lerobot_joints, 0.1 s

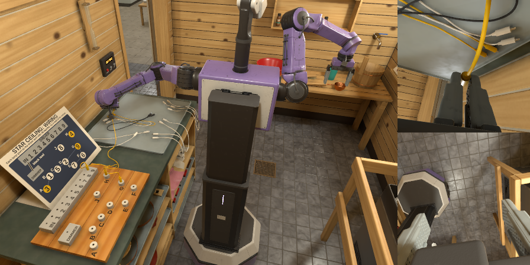R joints 156 -15 -55 116 53 -77 -43, 345 -472 362, 0 0 -100, 0 -100 0, 94. L joints 70 42 -66 100 -90 137 6, 127 719 148, 64 23 -73, -34 94 0, 10. Torso joints 836. Base. Camera -1059 -88 1023, 76 19 -62, 24 -97 1
{"right_j1.pos": 156.2, "right_j2.pos": -15.1, "right_j3.pos": -54.7, "right_j4.pos": 115.7, "right_j5.pos": 52.6, "right_j6.pos": -77.1, "right_j7.pos": -43.2, "right_grip.pos": 100, "left_j1.pos": 70.1, "left_j2.pos": 41.6, "left_j3.pos": -66.2, "left_j4.pos": 99.6, "left_j5.pos": -89.6, "left_j6.pos": 136.5, "left_j7.pos": 6.0, "left_grip.pos": 11, "t1.pos": 835.6, "forward.pos": 0.0, "left.pos": 0.0, "turn_left.pos": 0.0}

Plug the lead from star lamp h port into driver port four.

{"right_j1.pos": 155.3, "right_j2.pos": -14.6, "right_j3.pos": -54.2, "right_j4.pos": 114.5, "right_j5.pos": 52.9, "right_j6.pos": -77.2, "right_j7.pos": -42.4, "right_grip.pos": 100, "left_j1.pos": 70.2, "left_j2.pos": 40.5, "left_j3.pos": -66.5, "left_j4.pos": 100.0, "left_j5.pos": -88.9, "left_j6.pos": 136.0, "left_j7.pos": 7.0, "left_grip.pos": 0, "t1.pos": 835.6, "forward.pos": -33.6, "left.pos": -0.3, "turn_left.pos": 0.9}
